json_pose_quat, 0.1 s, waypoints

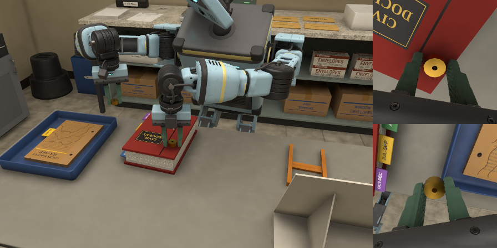R 477 -284 140, 0 0 -100, 55 -84 0, 25. L 566 -31 82, 0 0 -100, -34 94 0, 34. Base. Camera 1272 280 632, -79 -30 -53, -35 94 -1
{"right": {"position": [0.477, -0.284, 0.140], "rotation": [0.001, 0.958, 0.286, -0.003], "gripper": 0.025}, "left": {"position": [0.566, -0.031, 0.082], "rotation": [0.001, 0.171, -0.985, 0.002], "gripper": 0.034}, "base": [0.000, 0.000, 0.000]}

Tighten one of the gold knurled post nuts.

{"right": {"position": [0.478, -0.283, 0.140], "rotation": [0.001, 0.959, 0.284, -0.003], "gripper": 0.000}, "left": {"rotation": [0.000, 0.401, -0.916, 0.002]}, "base": [0.000, -0.001, 0.000]}
